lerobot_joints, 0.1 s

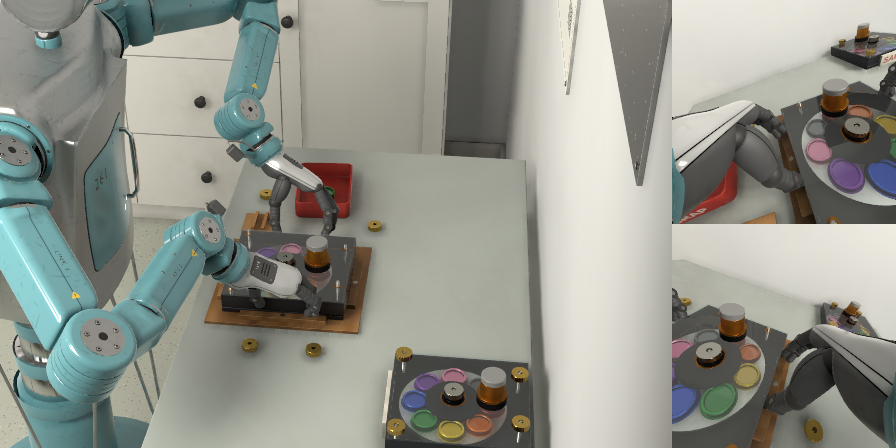R joints 63 49 -81 132 22 -70 102, 439 -97 42, 4 41 -91, 99 -12 -1, 65, tips 10 8 124, 20 88 125, 6 88 125. L joints 100 44 -123 133 20 -60 130, 437 100 43, 4 -41 -91, -99 -11 1, 67, tips 9 -7 124, 21 -89 125, 6 -89 125. Torso joints 269. Base. Camera 690 -1465 1150, -10 82 -57, 99 12 -1
{"right_j1.pos": 62.8, "right_j2.pos": 49.0, "right_j3.pos": -80.8, "right_j4.pos": 132.0, "right_j5.pos": 22.4, "right_j6.pos": -70.4, "right_j7.pos": 102.1, "right_grip.pos": 68, "right_thumb_x.pos": 9.9, "right_thumb_y.pos": 8.3, "right_thumb_z.pos": 124.4, "right_index_x.pos": 20.1, "right_index_y.pos": 88.1, "right_index_z.pos": 124.9, "right_middle_x.pos": 6.3, "right_middle_y.pos": 88.4, "right_middle_z.pos": 125.2, "left_j1.pos": 100.4, "left_j2.pos": 43.9, "left_j3.pos": -122.7, "left_j4.pos": 132.6, "left_j5.pos": 20.2, "left_j6.pos": -60.2, "left_j7.pos": 130.3, "left_grip.pos": 69, "left_thumb_x.pos": 9.0, "left_thumb_y.pos": -7.3, "left_thumb_z.pos": 123.8, "left_index_x.pos": 20.5, "left_index_y.pos": -89.4, "left_index_z.pos": 124.8, "left_middle_x.pos": 6.2, "left_middle_y.pos": -88.6, "left_middle_z.pos": 125.2, "t1.pos": 268.9, "forward.pos": 0.0, "left.pos": 0.0, "turn_left.pos": 0.0}

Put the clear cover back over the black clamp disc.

{"right_j1.pos": 62.3, "right_j2.pos": 48.5, "right_j3.pos": -81.0, "right_j4.pos": 131.8, "right_j5.pos": 21.7, "right_j6.pos": -69.3, "right_j7.pos": 102.2, "right_grip.pos": 71, "right_thumb_x.pos": 15.1, "right_thumb_y.pos": 5.4, "right_thumb_z.pos": 124.7, "right_index_x.pos": 23.4, "right_index_y.pos": 87.7, "right_index_z.pos": 125.3, "right_middle_x.pos": 6.3, "right_middle_y.pos": 87.8, "right_middle_z.pos": 125.2, "left_j1.pos": 99.7, "left_j2.pos": 43.5, "left_j3.pos": -122.7, "left_j4.pos": 132.2, "left_j5.pos": 19.3, "left_j6.pos": -59.3, "left_j7.pos": 130.4, "left_grip.pos": 70, "left_thumb_x.pos": 14.9, "left_thumb_y.pos": -6.4, "left_thumb_z.pos": 124.6, "left_index_x.pos": 24.0, "left_index_y.pos": -87.8, "left_index_z.pos": 125.6, "left_middle_x.pos": 6.2, "left_middle_y.pos": -88.7, "left_middle_z.pos": 125.1, "t1.pos": 268.9, "forward.pos": -0.1, "left.pos": 0.0, "turn_left.pos": 0.0}
